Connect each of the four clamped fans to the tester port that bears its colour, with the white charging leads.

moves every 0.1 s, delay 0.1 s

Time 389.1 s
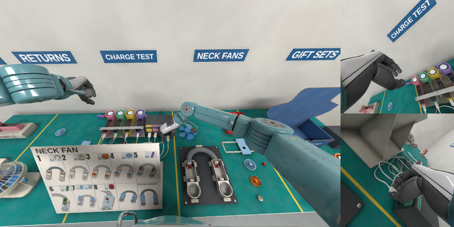C546 R496636339497600500402498482012t516531625i522558625m505556625e571571301 L420568343494595529522530407021t515471624i521436625m504435625e371526260 E500546

L503486496503519500500
L503487496503519500500
L503488496503518499500
L504490495503518498500
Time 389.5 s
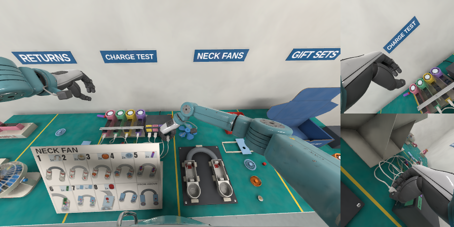C546 R495636339497600500402498483012t516531625i522558625m505556625e571571301 L422561341505594534494534406021t515471624i521436625m504435625e367530250 E500546

L504491495503519498500
L504492495504519499500
L504492495504518499500
L504492495503518498500
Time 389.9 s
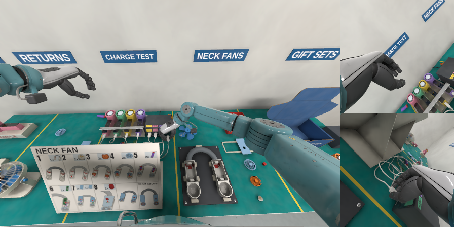C546 R495636339497600501402498483012t516531625i522558625m505556625e571571301 L425558339516592536470540413021t515471624i521436625m504435625e366533244 E500546

L504491495503519498500
L504491495504519499500
L505492495504519499500
L505492495503519499500
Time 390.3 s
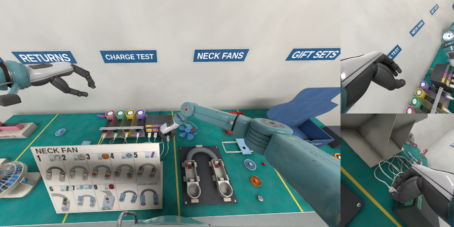C546 R495636339497600501402498483012t516531625i522558625m505556625e571571301 L427554337527590535451544425021t515471624i521436625m504435625e365534242 E500546

L505492495503519498500
L504492496503518498500
L504493496503516499500
L504494496503514499500
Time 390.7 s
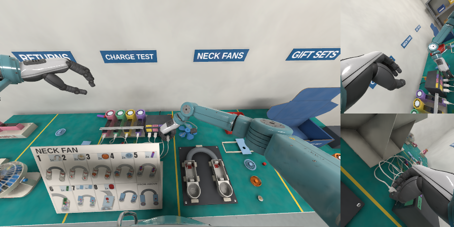C546 R495636339498600501402498483012t516531625i522558625m505556625e571571301 L429550335538587531433549444021t515471624i521436625m504435625e366534244 E500546

L503495497502510499500
L502497499501506500500
hold
hold
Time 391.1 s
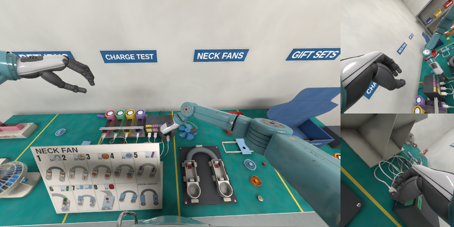C546 R495636339498600501402498483012t516531625i522558625m505556625e571571301 L430549335540587529429550450021t515471624i521436625m504435625e366533246 E500546

hold
R500499504500500499500t502522492i499488495
R500499507501499498500
R499499508
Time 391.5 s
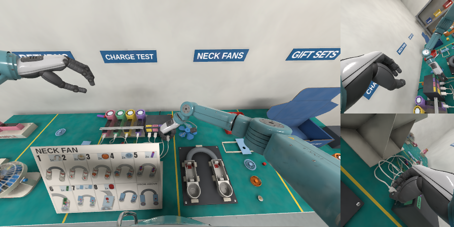C546 R495636341499600501402499482012t516531625i522558625m505556625e570571301 L430549335540587529429550450021t515471624i521436625m504435625e366533246 E500546

R499500507
R500500504
hold
hold
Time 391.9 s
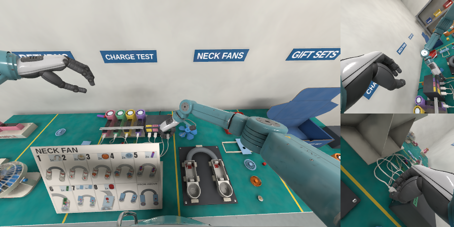C546 R495636343499600501402499482012t516531625i522558625m505556625e568570302 L430549335540587529429550450021t515471624i521436625m504435625e366533246 E500546

hold
R500501502500501499500
R500501503
R500500503500500499500
R500500503500500499500
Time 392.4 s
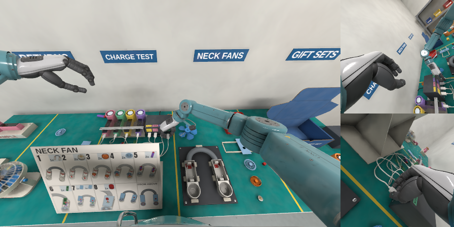C546 R495636343500600501402501482012t516531625i522558625m505556625e567570302 L430549335540587529429550450021t515471624i521436625m504435625e366533246 E500546

R499500504
R499500504
R500500504
R500500504
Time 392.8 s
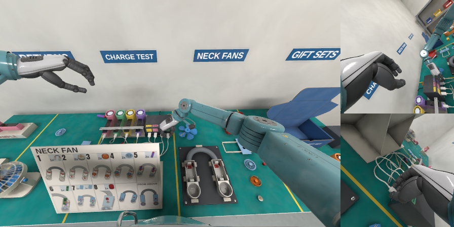C546 R495636345501600501402501482012t516531625i522558625m505556625e565570302 L430549335540587529429550450021t515471624i521436625m504435625e366533246 E500546

hold
hold
hold
Rt501531487i498481492m500488493
Rt503538481i498476488m500485491
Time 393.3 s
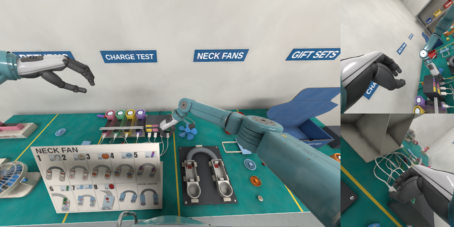C546 R495636345501600501402501482012t517531625i522559625m505556625e565570302 L430549335540587529429550450021t515471624i521436625m504435625e366533246 E500546

Rt503539481
Ri499474488m501485492
Rt502539481m503486493
hold
